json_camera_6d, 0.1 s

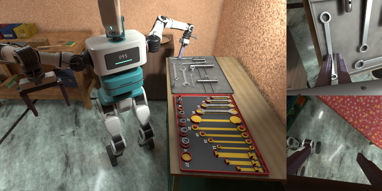R -415 57 811, 5 78 62, -90 31 -31, 128. L 334 -353 1625, -22 86 46, -4 46 -89, 13. Base. Camera 787, -5 -78 -63
{"right": {"position": [-0.415, 0.057, 0.811], "rotation": [0.429, 0.547, -0.719, -0.902, 0.307, -0.305], "gripper": 0.128}, "left": {"position": [0.334, -0.353, 1.625], "rotation": [0.974, 0.217, 0.065, -0.044, 0.461, -0.886], "gripper": 0.013}, "base": [0.000, 0.000, 0.000]}

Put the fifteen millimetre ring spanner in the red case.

{"right": {"position": [-0.415, 0.057, 0.811], "rotation": [0.429, 0.547, -0.719, -0.902, 0.307, -0.305], "gripper": 0.128}, "left": {"position": [0.334, -0.351, 1.624], "rotation": [0.974, 0.218, 0.065, -0.044, 0.461, -0.886], "gripper": 0.013}, "base": [0.000, 0.000, 0.000]}
